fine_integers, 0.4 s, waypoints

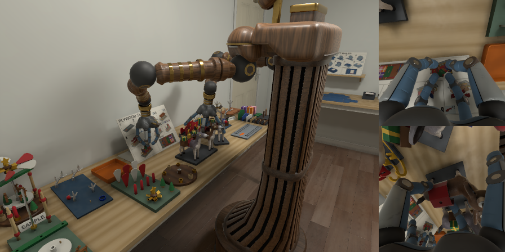R 411 71 158, 14 0 -99, -40 92 -5, 69, tips 0 -44 179, 131 0 169, 0 44 179, -132 0 169. L 628 374 112, -1 0 -100, -65 76 0, 34, tips 0 27 178, 27 0 179, 0 -26 178, -26 0 179. Base. Camera -379 1232 711, 58 -73 -35, -79 -61 -2
41064,7114,15801,-6174,29362,-376,6884,0,-4395,17912,13150,2,16877,15,4449,17937,-13203,3,16854,62791,37414,11168,10769,-29418,-8,3363,0,2685,17830,2680,19,17872,-12,-2638,17836,-2615,25,17862,0,0,0

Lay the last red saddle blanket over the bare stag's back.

41034,7039,14939,-6191,29362,-369,5417,0,-4002,17811,13145,2,16882,-12,3870,17757,-13245,3,16801,62782,37402,11177,10769,-29421,-26,3405,0,2696,17831,2708,19,17838,-12,-2676,17852,-2648,25,17875,0,8,-3
